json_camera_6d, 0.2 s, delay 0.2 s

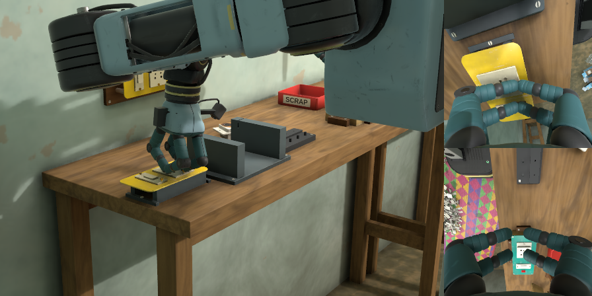R 260 -176 1501, 0 95 31, -79 -19 58, 14, tips 19 -15 109, 19 15 109, -19 15 109, -19 -15 110. L -81 49 1165, -10 97 24, 58 25 -77, 0, tips 19 6 109, 19 -7 109, -19 -6 108, -19 6 109. Base. Camera 434, 0 -95 -31
{"right": {"position": [0.260, -0.176, 1.501], "rotation": [-0.615, 0.242, -0.750, -0.788, -0.191, 0.585], "gripper": 0.014, "thumb": [0.019, -0.015, 0.109], "index": [0.019, 0.015, 0.109], "middle": [-0.019, 0.015, 0.109], "ring": [-0.019, -0.015, 0.110]}, "left": {"position": [-0.081, 0.049, 1.165], "rotation": [0.806, -0.067, 0.588, 0.584, 0.253, -0.771], "gripper": 0.000, "thumb": [0.019, 0.006, 0.109], "index": [0.019, -0.007, 0.109], "middle": [-0.019, -0.006, 0.108], "ring": [-0.019, 0.006, 0.109]}, "base": [0.000, 0.000, 0.000]}

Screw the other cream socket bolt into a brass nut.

{"right": {"position": [0.260, -0.176, 1.501], "rotation": [-0.615, 0.241, -0.751, -0.788, -0.191, 0.585], "gripper": 0.013, "thumb": [0.019, -0.015, 0.109], "index": [0.019, 0.015, 0.109], "middle": [-0.019, 0.016, 0.109], "ring": [-0.019, -0.015, 0.110]}, "left": {"position": [-0.081, 0.048, 1.165], "rotation": [0.806, -0.067, 0.589, 0.584, 0.253, -0.771], "gripper": 0.013, "thumb": [0.019, 0.015, 0.109], "index": [0.019, -0.014, 0.109], "middle": [-0.019, -0.014, 0.108], "ring": [-0.019, 0.015, 0.109]}, "base": [0.000, 0.000, 0.000]}
